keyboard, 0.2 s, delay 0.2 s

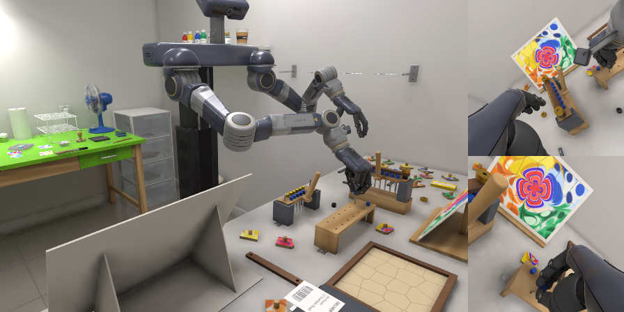R 390 393 902, 0 100 0, 72 -1 -69, 3, tips 15 37 124, 23 52 124, 6 57 126, -10 40 62, -21 39 56. L 431 260 1145, 0 100 0, -71 0 70, 96, tips 15 12 123, 21 -106 124, 4 -106 125, -13 -107 122, -28 -104 102. Base. Camera 509, 0 29 96, 100 1 0

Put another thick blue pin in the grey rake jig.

R> a21 r28 w11 x3 index 0 -1 0 ring 0 0 -1 little 0 0 -1
